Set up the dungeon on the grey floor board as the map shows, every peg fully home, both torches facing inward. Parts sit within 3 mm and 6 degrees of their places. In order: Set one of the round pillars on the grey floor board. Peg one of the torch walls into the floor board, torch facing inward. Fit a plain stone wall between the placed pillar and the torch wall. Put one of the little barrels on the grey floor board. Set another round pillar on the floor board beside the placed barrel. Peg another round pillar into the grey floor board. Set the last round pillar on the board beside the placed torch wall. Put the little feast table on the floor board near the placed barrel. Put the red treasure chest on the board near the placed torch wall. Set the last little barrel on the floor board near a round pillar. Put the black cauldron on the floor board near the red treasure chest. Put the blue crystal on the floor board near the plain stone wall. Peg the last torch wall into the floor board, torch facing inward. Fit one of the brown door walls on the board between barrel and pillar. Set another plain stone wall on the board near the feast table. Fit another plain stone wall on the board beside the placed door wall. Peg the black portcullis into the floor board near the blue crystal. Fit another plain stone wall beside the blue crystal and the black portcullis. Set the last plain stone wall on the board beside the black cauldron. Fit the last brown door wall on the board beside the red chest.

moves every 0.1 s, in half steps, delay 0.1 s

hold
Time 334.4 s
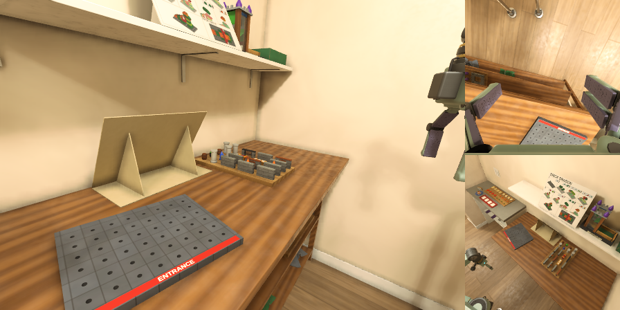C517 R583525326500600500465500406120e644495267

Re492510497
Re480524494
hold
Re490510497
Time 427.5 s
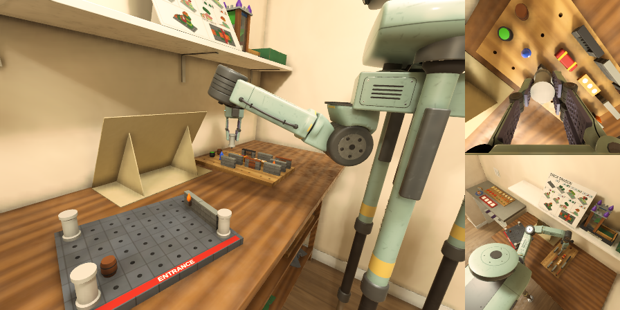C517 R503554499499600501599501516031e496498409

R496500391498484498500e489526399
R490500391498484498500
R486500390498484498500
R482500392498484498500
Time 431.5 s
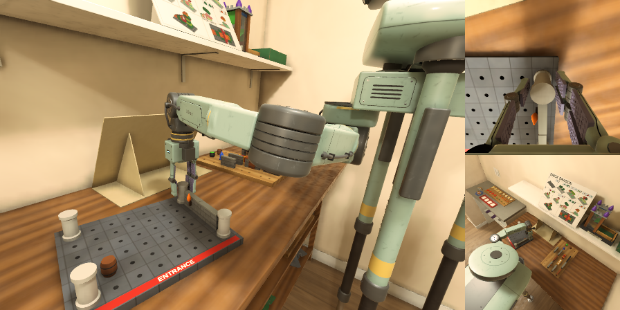C517 R465575400500600500576500565041e519518327

hold
R500492500
R500478500
R500458500
R500436500
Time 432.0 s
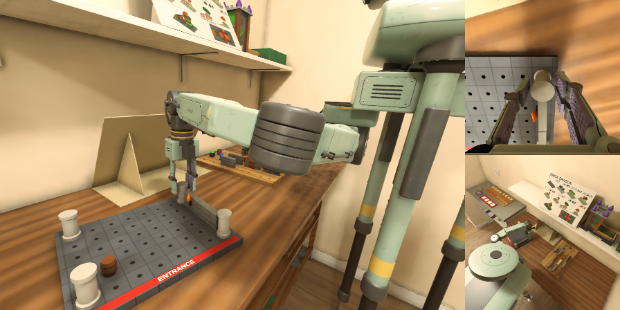C517 R465572400500600500576500565041e520517327

R514432519500498500500
R537448554500496500500
R555470577498494500497
R562490586500494500500
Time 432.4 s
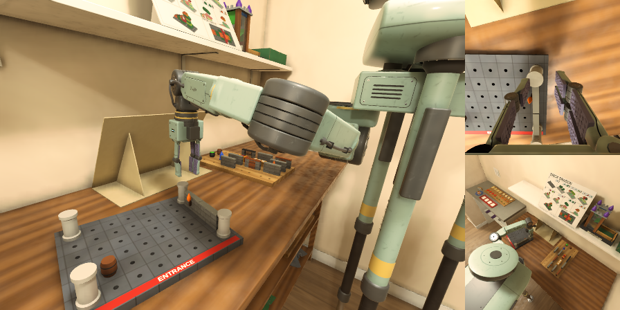C517 R469559405500600500575500566041e519509330

R564500588500494498500
R564504588500494498500e464486545
R564508588502494500500e461492551
R566508590502494500500e460486559
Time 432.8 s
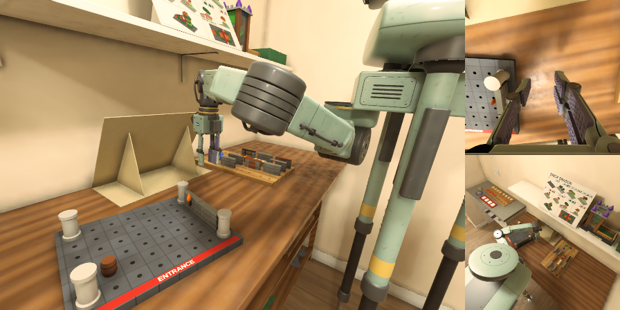C517 R483558424500600499571501570038e512504339

R564508588502494498500
R564508588500494498500
R564506590500494500500e456498582
R566506590502494500500e454516588
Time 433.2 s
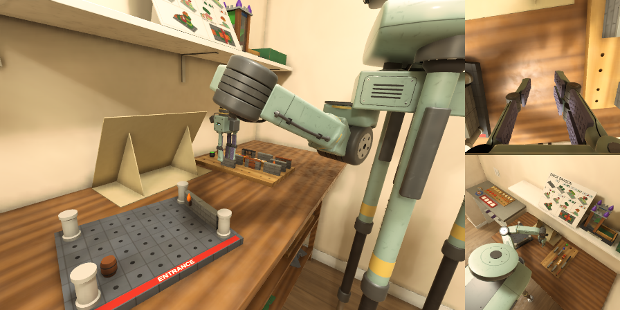C517 R498560444500600499568501573038e504500354

R564508588502494498500e461508591
R566508590502494498500e473492600
R564506588502494500500e480490603
R562504588502494500500e478516606
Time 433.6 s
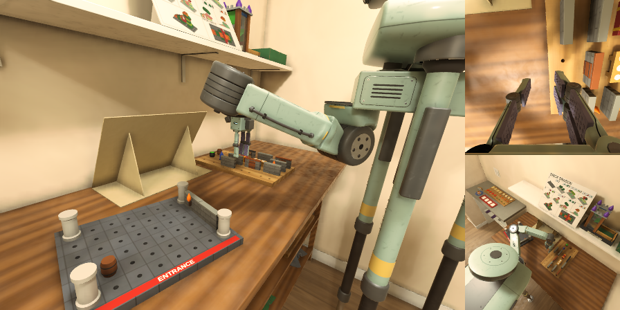C517 R513562464500600499564500576038e496501375

R564504590e484520613
R564506588500496498500e498504610
R561504582500494500500e507494601
R552506569502494500500
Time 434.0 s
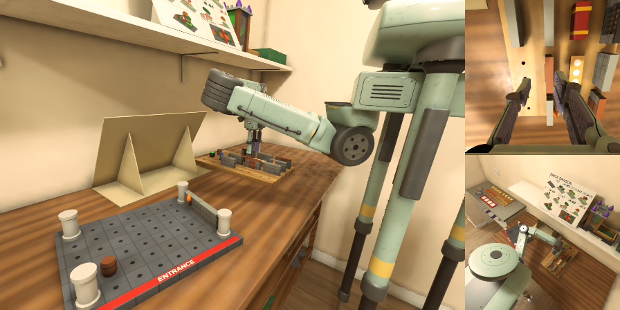C517 R527563483500600499562501579038e493502400

R536510549
R521512532502498500500
R510510517
hold
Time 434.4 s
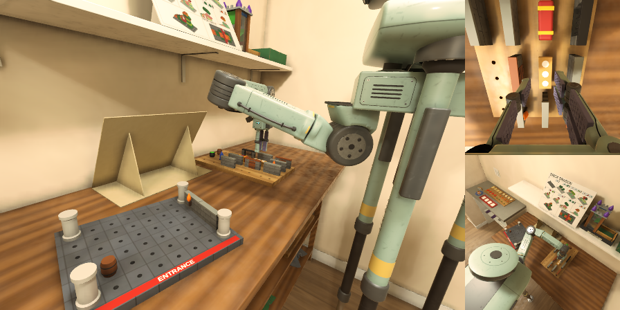C517 R536565495500600499559501581038e495502414

hold
hold
hold
R500514500
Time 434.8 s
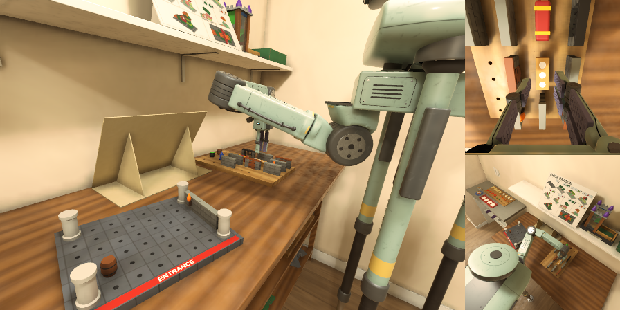C517 R536565495500600500559500581038e496502415

R500528498
R500542498
R500550500
R500546500
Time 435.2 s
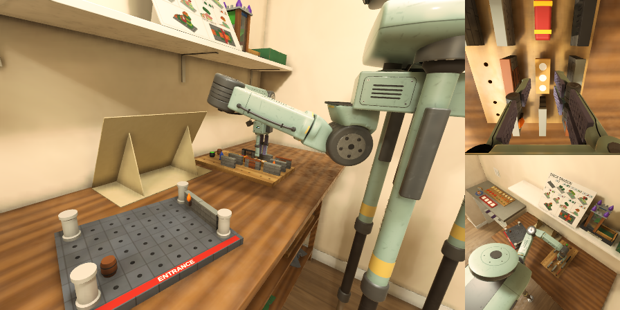C517 R536571495500600500559500581038e495504415

R500534500
R500524500
R500514500
hold
